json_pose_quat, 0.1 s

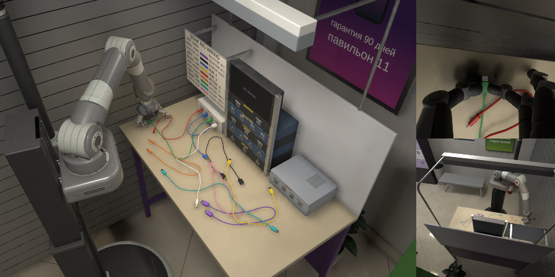R 383 569 11, 6 23 -97, 95 28 12, 8, tips 0 -18 158, 30 96 176, 0 13 161, -30 98 175. Camera 146 -994 1338, 25 68 -69, 94 -35 0
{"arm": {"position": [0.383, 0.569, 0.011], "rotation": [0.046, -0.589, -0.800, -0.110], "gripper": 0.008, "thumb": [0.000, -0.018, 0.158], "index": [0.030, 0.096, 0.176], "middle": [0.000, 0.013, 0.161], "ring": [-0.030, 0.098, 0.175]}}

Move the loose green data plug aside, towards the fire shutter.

{"arm": {"position": [0.383, 0.569, 0.010], "rotation": [0.048, -0.589, -0.799, -0.108], "gripper": 0.012, "thumb": [0.000, -0.021, 0.157], "index": [0.030, 0.122, 0.160], "middle": [0.000, 0.018, 0.159], "ring": [-0.030, 0.119, 0.162]}}
